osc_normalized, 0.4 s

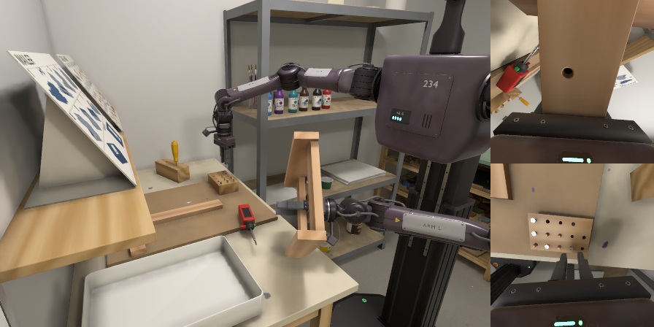R 448 -636 129, 0 0 -100, 18 -98 0, 20. L 484 -117 158, 86 -51 1, 35 61 71, 59. Base. Camera 890 482 574, -41 -84 -36, -90 44 -1

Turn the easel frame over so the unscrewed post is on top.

[-0.003, 0.000, -0.001, 0.005, 0.002, -0.003, 0.64, -0.077, -0.148, -0.038, -0.610, 0.358, 0.005, 0.10, 0.000, 0.000, 0.000]
